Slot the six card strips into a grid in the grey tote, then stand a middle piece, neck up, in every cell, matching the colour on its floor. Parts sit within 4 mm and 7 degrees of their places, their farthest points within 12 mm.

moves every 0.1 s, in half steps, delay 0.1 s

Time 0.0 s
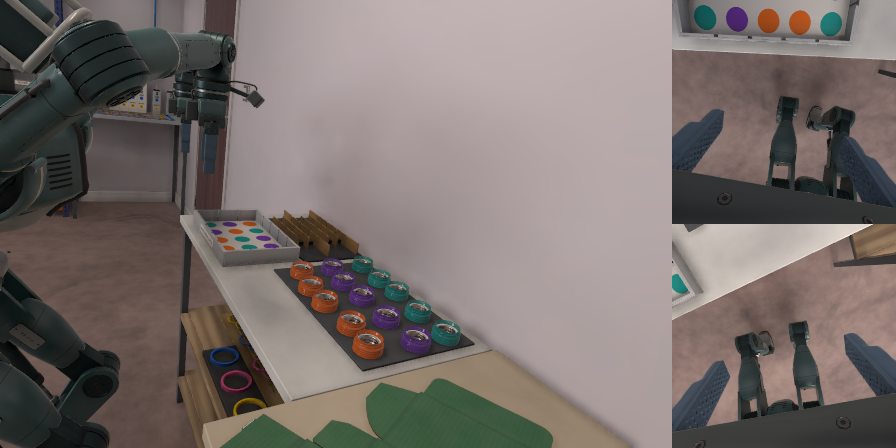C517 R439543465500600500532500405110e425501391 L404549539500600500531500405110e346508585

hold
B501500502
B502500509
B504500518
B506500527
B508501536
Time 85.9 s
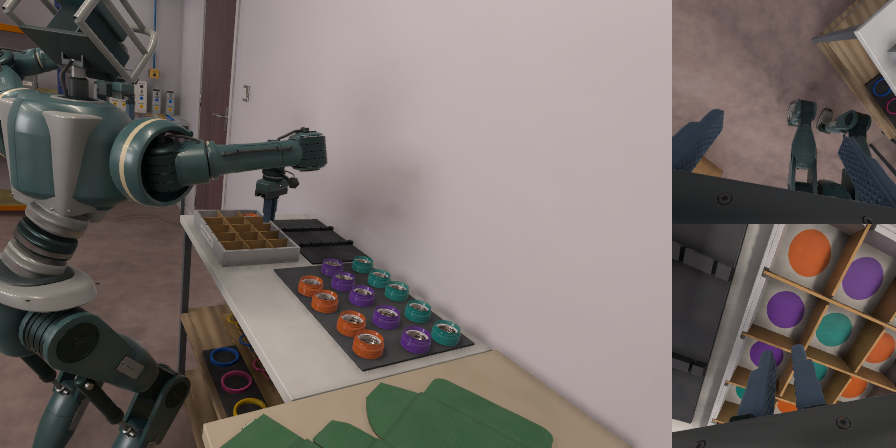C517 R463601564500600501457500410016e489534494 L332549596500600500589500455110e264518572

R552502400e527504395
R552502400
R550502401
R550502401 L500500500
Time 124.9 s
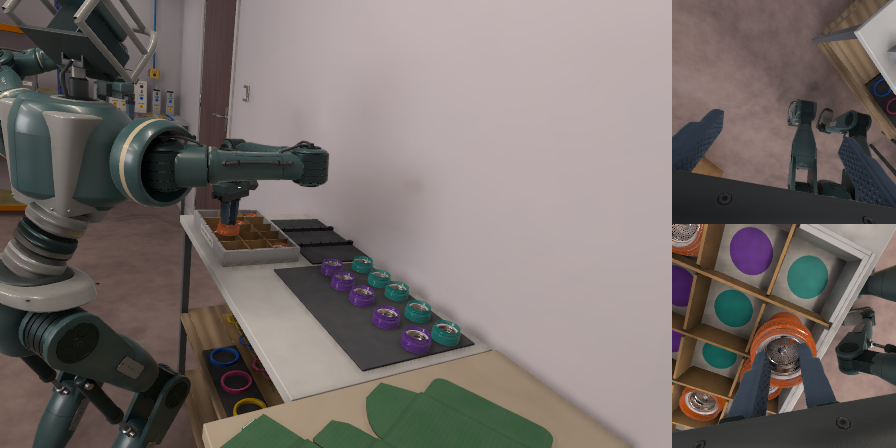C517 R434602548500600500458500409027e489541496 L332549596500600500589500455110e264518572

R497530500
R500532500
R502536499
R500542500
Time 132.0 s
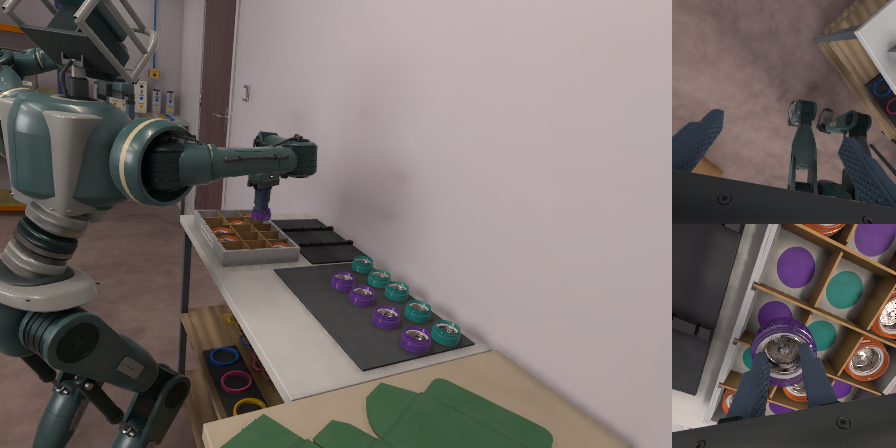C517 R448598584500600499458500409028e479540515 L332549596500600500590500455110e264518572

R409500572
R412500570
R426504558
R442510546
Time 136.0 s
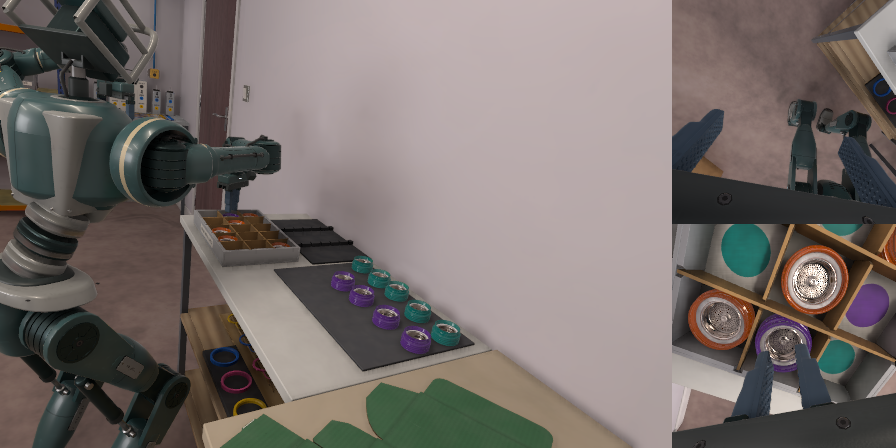C517 R425605601500600500458500409022e462544533 L332549596500600500589500455110e264518572

R581482422
R583494418
R581500420
R581502420
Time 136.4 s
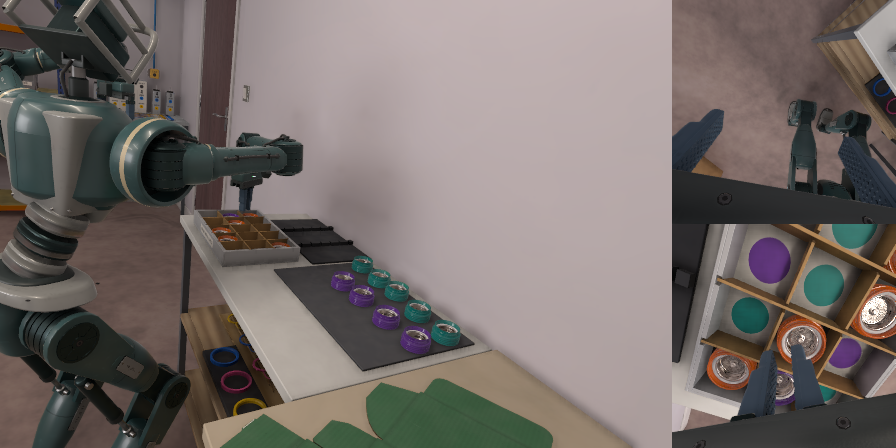C517 R442601585500600501458501409015e479542516 L332549596500600500589500455110e264518572

R584502420
R584502420
R584502420
R583502418
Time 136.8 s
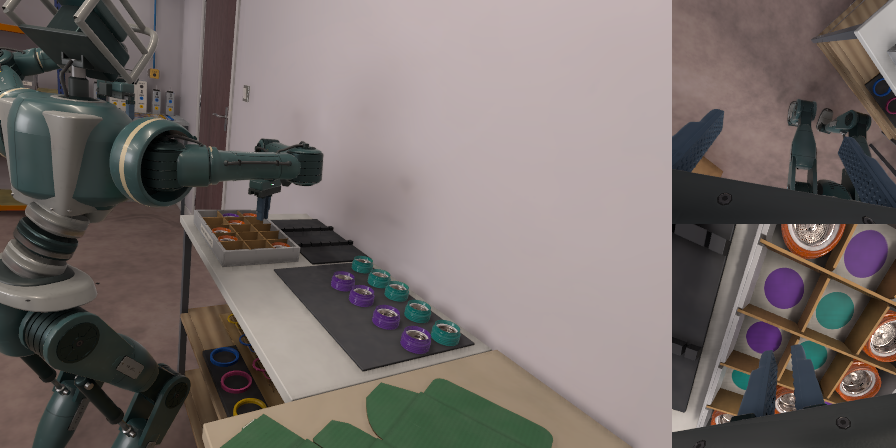C517 R459602569500600501458500409015e489543496 L332549596500600500589500455110e264518572

R583500418e528498402
R583500421e521498402
R583500421e513502409
R581502420e507506408
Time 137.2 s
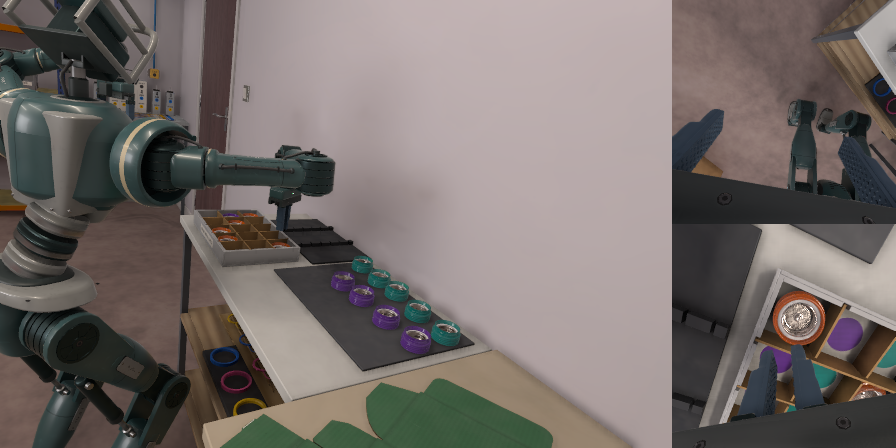C517 R477602552500600501458501409015e494543475 L332549596500600500589500455110e264518572

R583502418e501506411
R584500420
R584500420
R584502420
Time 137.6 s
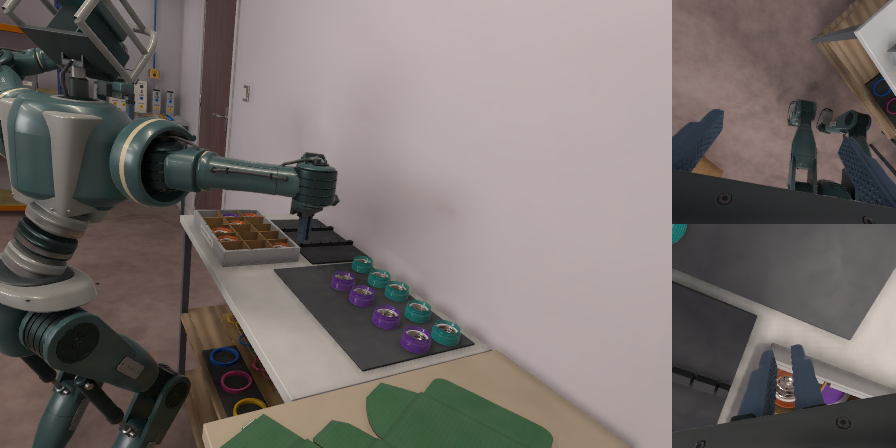C517 R494602535500600501458500409015e493545457 L332549596500600500589500455110e264518572

R581502420
R578502422
R567504434
R553508448
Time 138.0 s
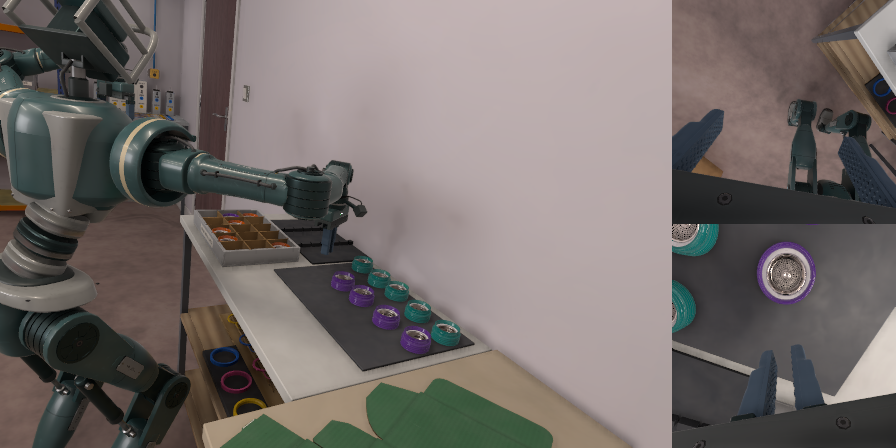C517 R511602518500600501458500409015e490546444 L332549596500600500589500455110e264518572

R536516468
R522520482
R509514492
hold
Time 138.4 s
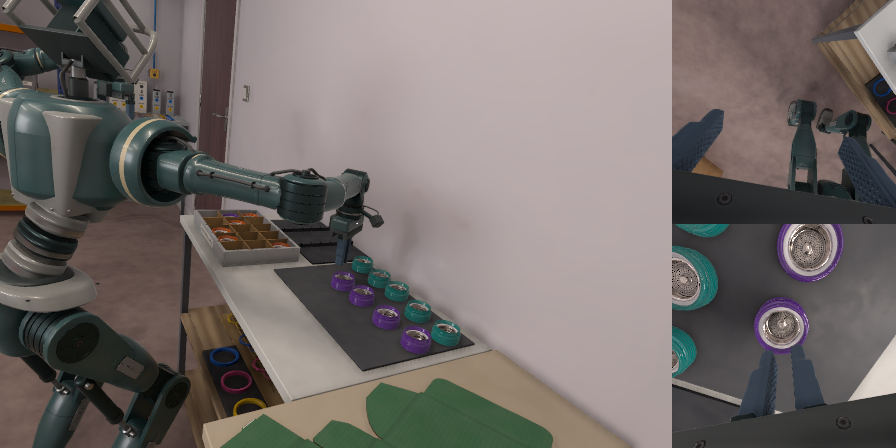C517 R518606512500600500458500409015e489547442 L332549596500600500590500455110e264518572

R500500500
hold
R500502500
R506514498
R513528494
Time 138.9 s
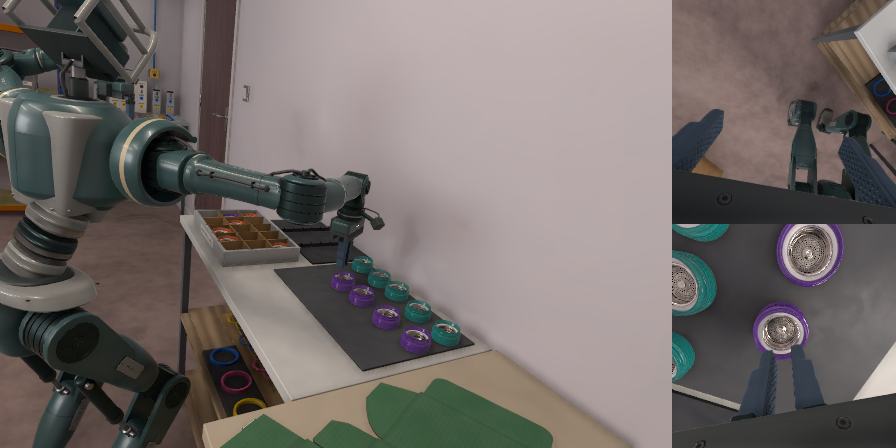C517 R518607512500600500458500409015e489547442 L332549596500600500589500455110e264518572

R513534494
R507532496
R504526499
R502522499500500500518
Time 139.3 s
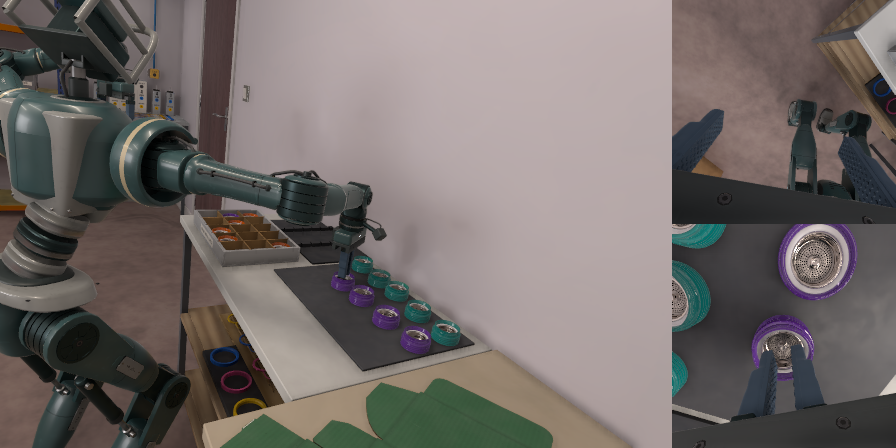C517 R520613511500600500458500409015e490547443 L332549596500600500589500455110e264518572

R500514500
R500506500
R500506500
hold
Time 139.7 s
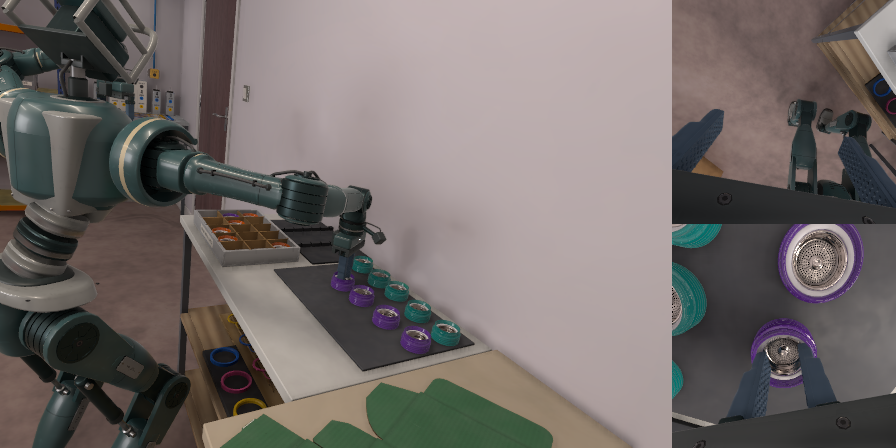C517 R520615511500600500458500409028e490548443 L332549596500600500589500455110e264518572

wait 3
R500480500
R498452501
R490424513
R475416526
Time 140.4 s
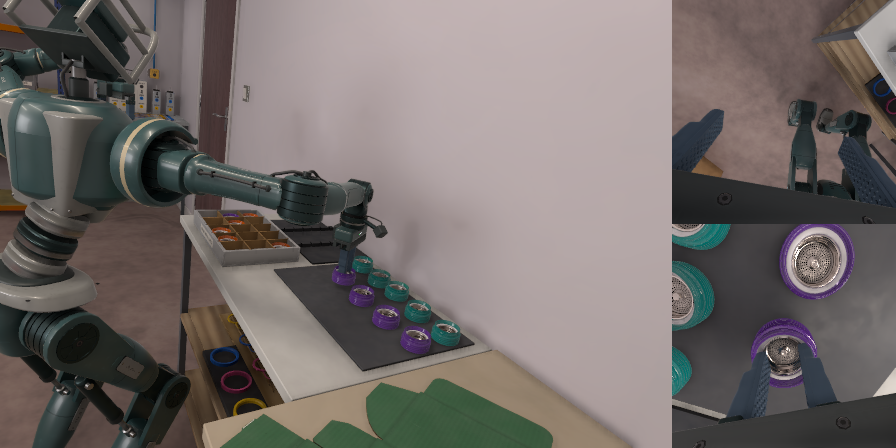C517 R520606512500600500458500409028e490547442 L332549596500600500590500455110e264518572

R452440552
R435472572
R423492582e516486560 Le501500502
R421498584
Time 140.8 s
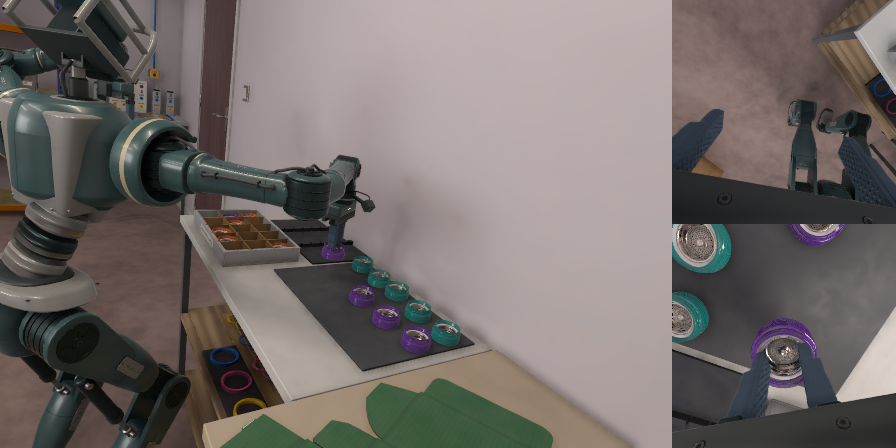C517 R507598525500600500458500409028e492545451 L332549596500600500589500455110e264518572

R424500584
R424502584
R424500584
R423500582
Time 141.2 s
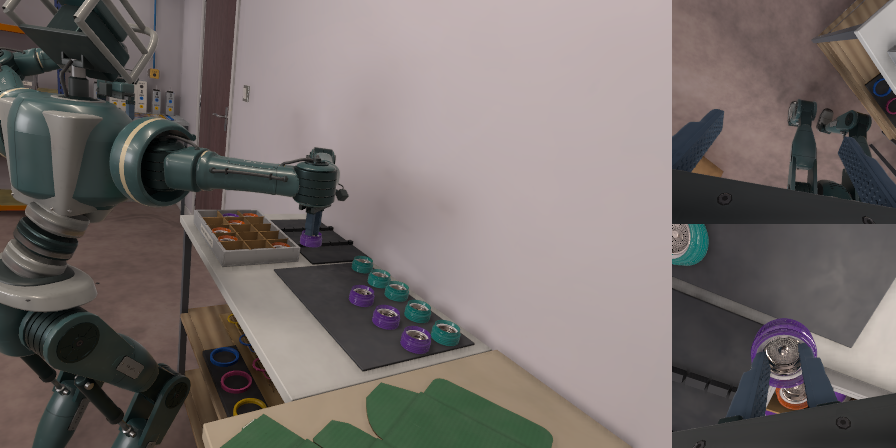C517 R491598543500600500458500409028e494543467 L332549596500600500589500455110e264518572

R423500582e495486588
R423500582e488486593
R425498582
R423500582
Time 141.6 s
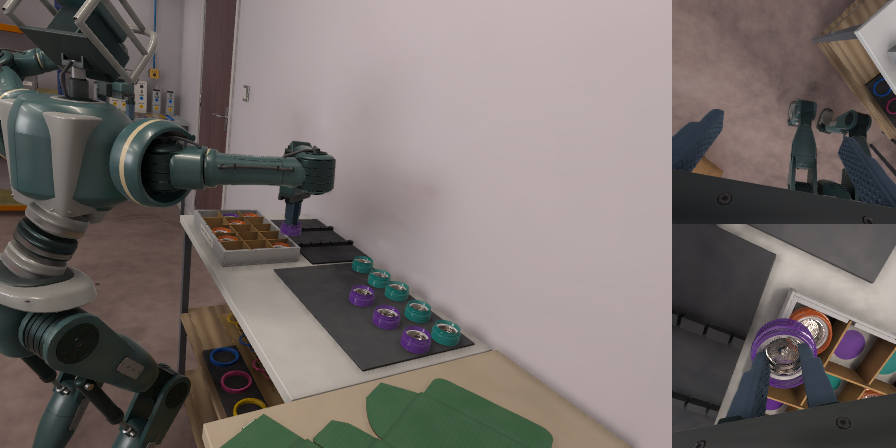C517 R475598560500600500458500409028e492541486 L332549596500600500590500455110e264519572

R424500581
R427502578
R440504565
R454510548
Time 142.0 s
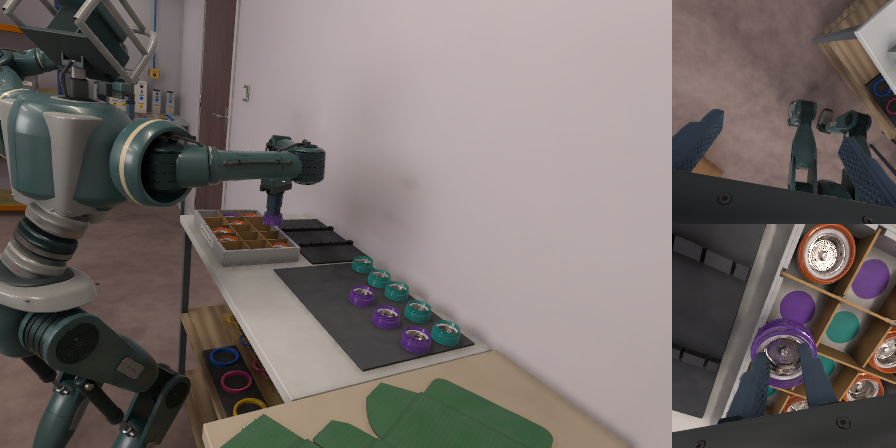C517 R460598576500600500458500409028e486541505 L332549596500600500590500455110e264519572

R473518530
R486522517
R495516507
hold
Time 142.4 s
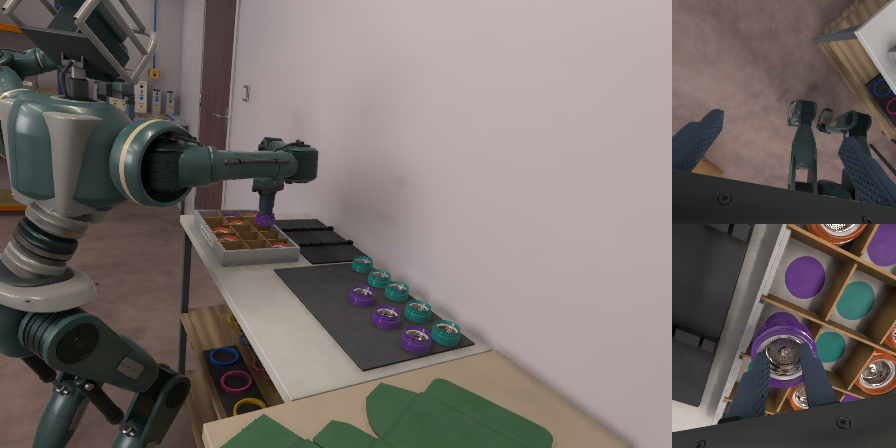C517 R456602580500600500458500409028e483543510 L332549596500600500589500455110e264519572

hold
hold
R503510500
R503520500
R503528500
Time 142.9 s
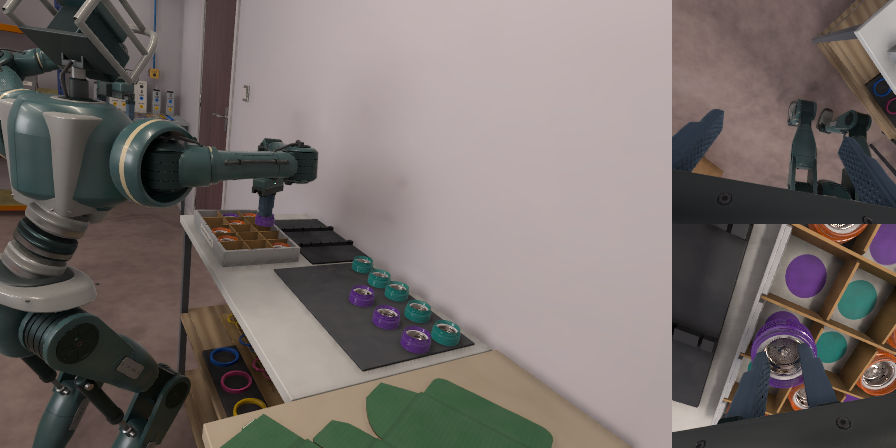C517 R456603580500600500458500409028e483544509 L332549596500600500589500455110e264519572

R502530499
R500538500
R500542500
R500538500
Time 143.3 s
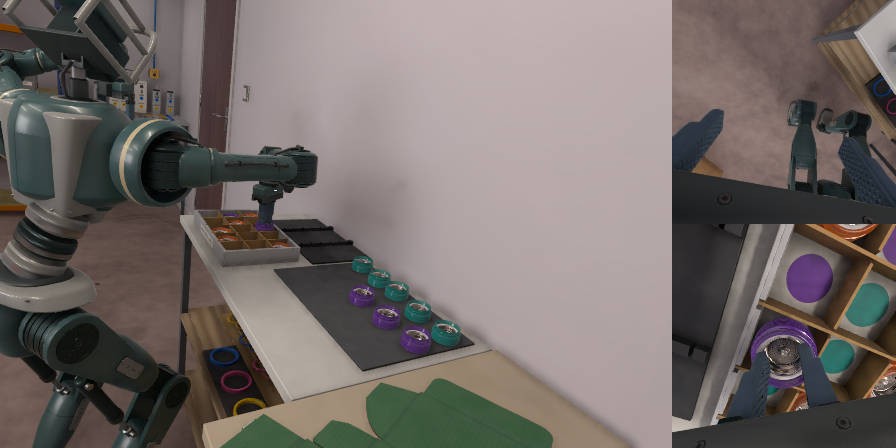C517 R456611580500600500458500409028e483547510 L332549596500600500590500455110e264519572

R500528500
R500516500
hold
hold
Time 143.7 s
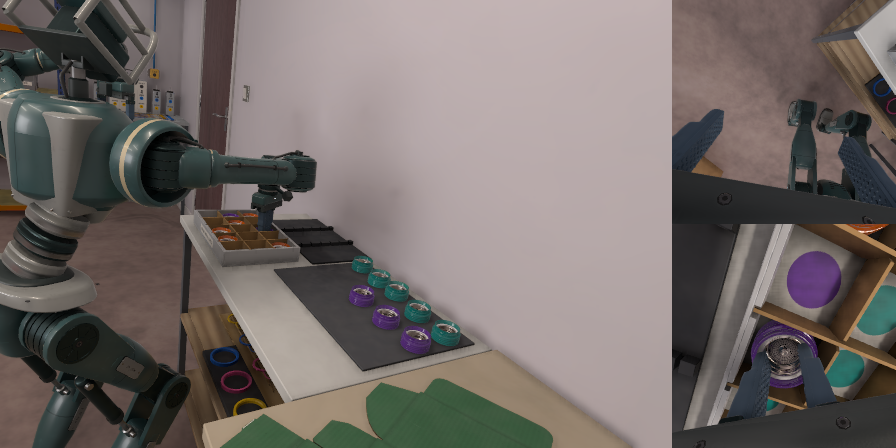C517 R456615580500600500458500409027e483549510 L332549596500600500589500455110e264519572

hold
R500506500500500500495
hold
hold
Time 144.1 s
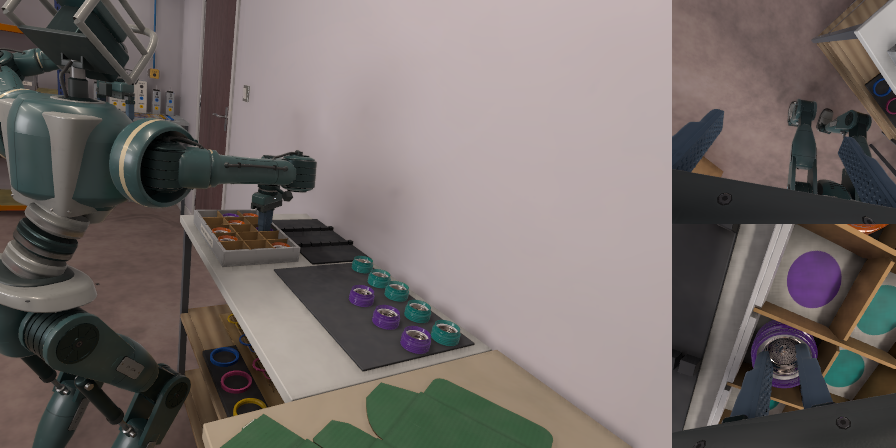C517 R456615580500600500458500409023e483549510 L332549596500600500589500455110e264519572

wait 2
R500496500
R500482500500500500492
R502460499
R505446496
R519448476e515468472
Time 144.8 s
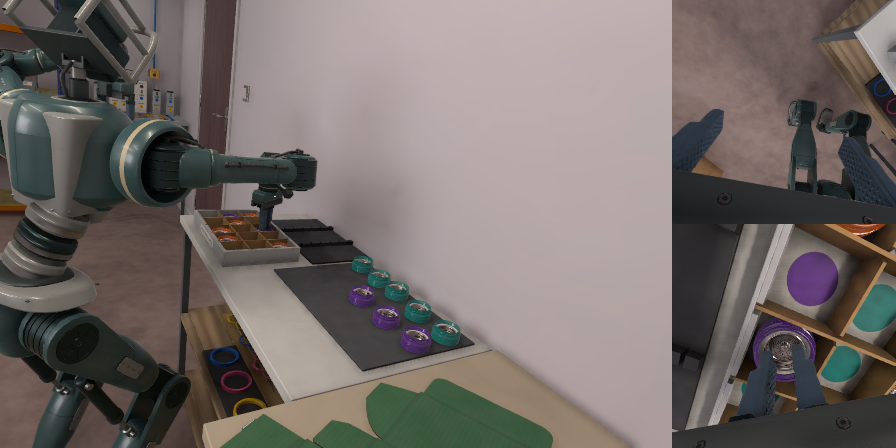C517 R457610580500600500458500409015e483546509 L332549596500600500590500455110e264519572

R545458447
R565472425
R572488417
R572496414
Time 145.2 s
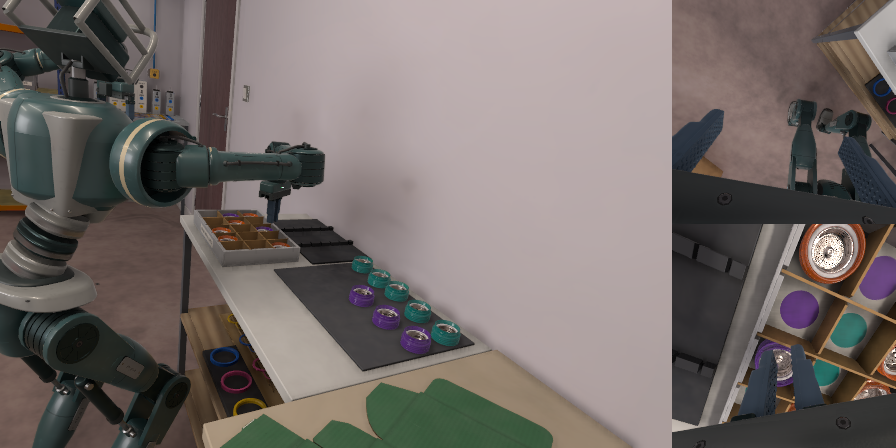C517 R467602568500600501458500409015e490543494 L332549596500600500589500455110e264519572

R572500414
R570502416
R572502417
R572502417
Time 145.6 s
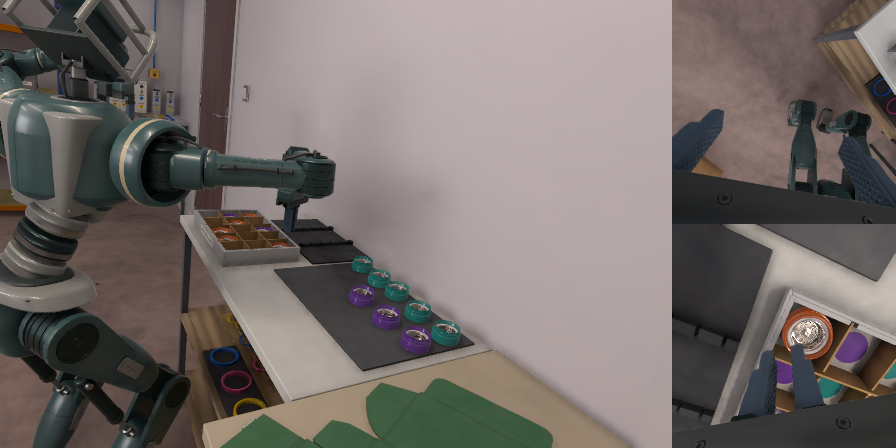C517 R482602551500600501458500409015e494544473 L332549596500600500589500455110e264519572

R572500414
R572500414
R572500414
R572502417
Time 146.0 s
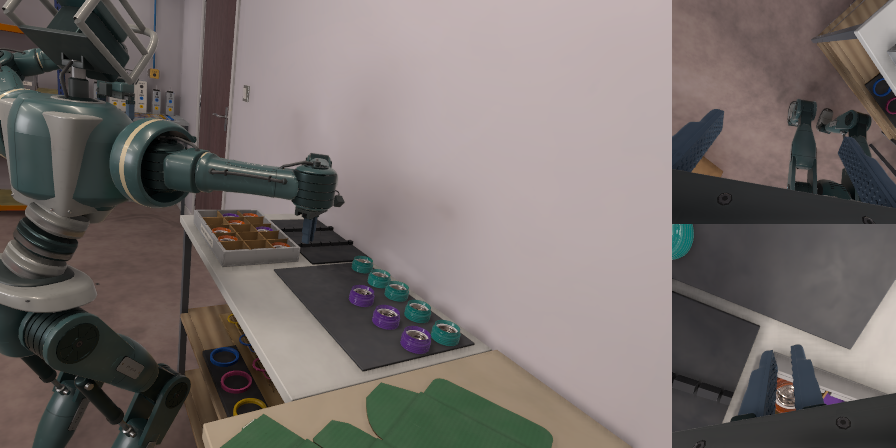C517 R497602533500600501458500409015e493546455 L332549596500600500589500455110e264519572

R572502417
R570502416
R572500414
R570500416
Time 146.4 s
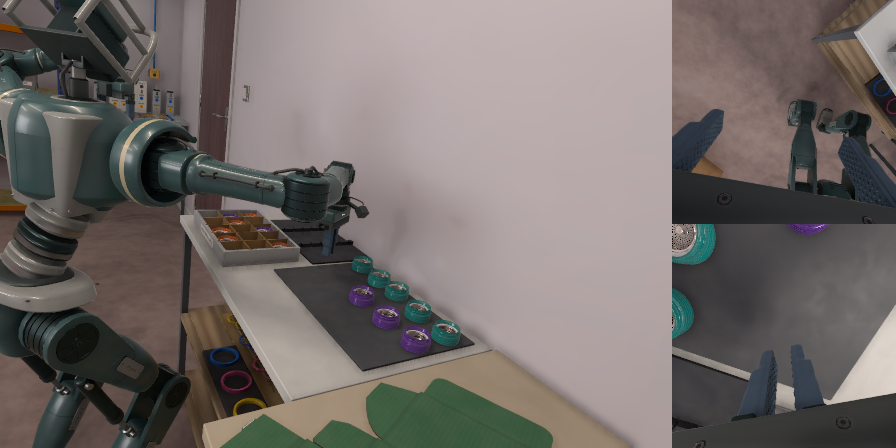C517 R512602515500600501458501409015e489547441 L332549596500600500590500455110e264519572

R570502419
R562504428
R551508439
R535514458
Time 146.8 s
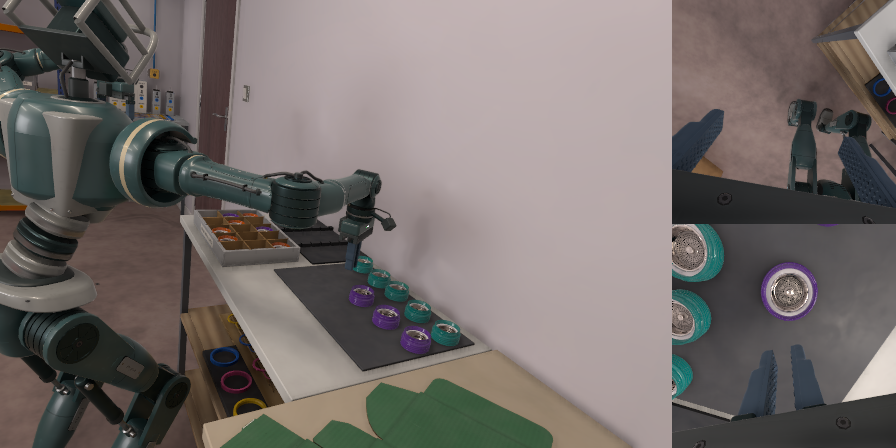C517 R526603499500600501458501409015e486547434 L332549596500600500589500455110e264519572

R521518475
R510516490
hold
hold
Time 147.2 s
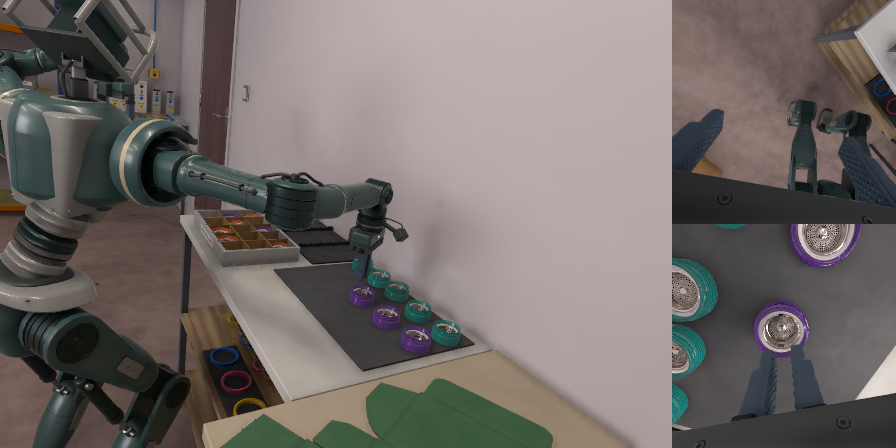C517 R530606494500600501458500409015e485547433 L332549596500600500590500455110e264519572

hold
R506514498
R515530496
R513536494
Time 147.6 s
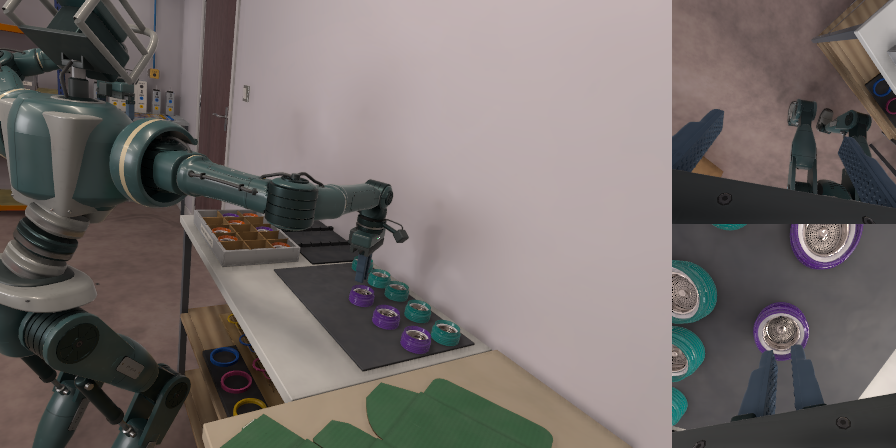C517 R531608494500600501458500409015e486547434 L332549596500600500589500455110e264519572

R509530498
R503526497
R502522499500502500518
R500514500
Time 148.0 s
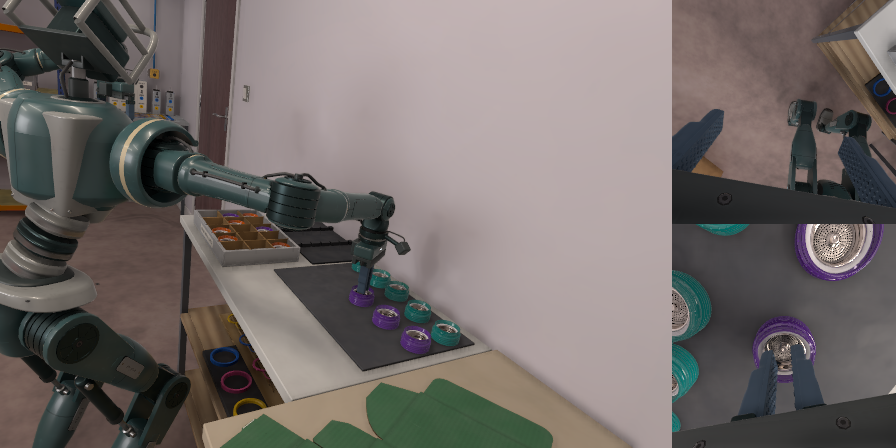C517 R532614494500600501458500409015e486547435 L332549596500600500589500455110e264519572

R500506500
R500506500
hold
hold
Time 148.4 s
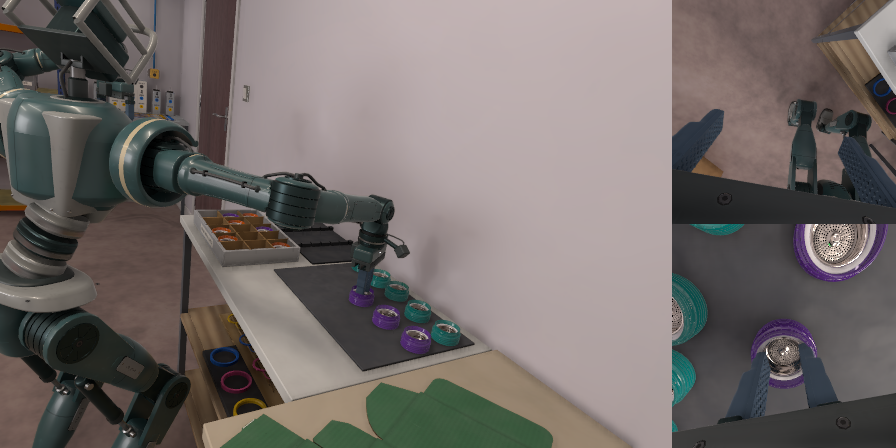C517 R532615494500600500457500410029e486547435 L331549596500600500589500455110e264519572

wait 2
R500480500
R498452501
R488424510
R469416523
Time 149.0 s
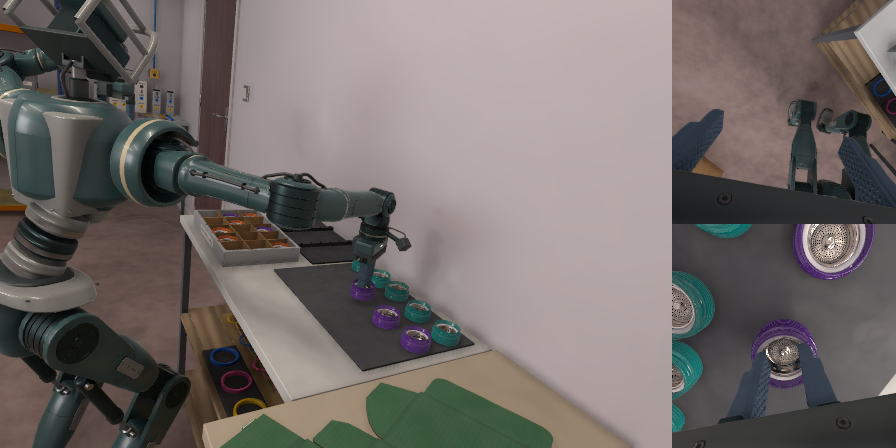C517 R531606494500600501457500410028e486547434 L332549596500600500590500455110e264519572

R444440542
R422472559
R411494568
R408498568
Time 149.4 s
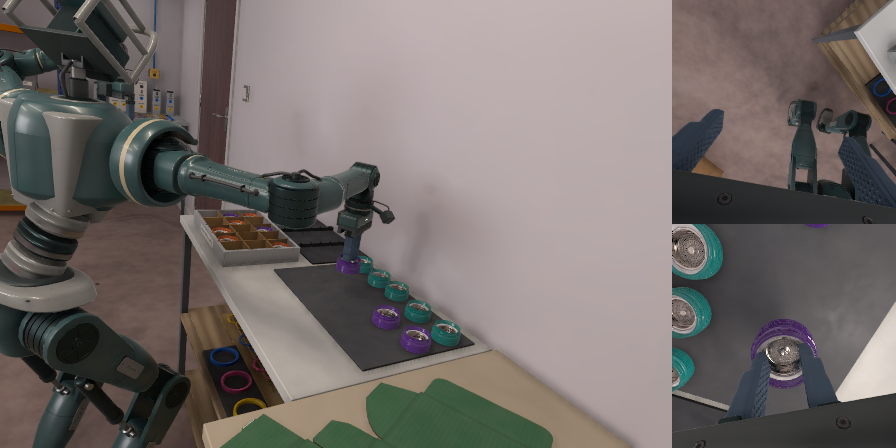C517 R517598505500600500457500410029e487547436 L332549596500600500590500455110e264519572

R407500569
R408500568
R410500570
R410500567
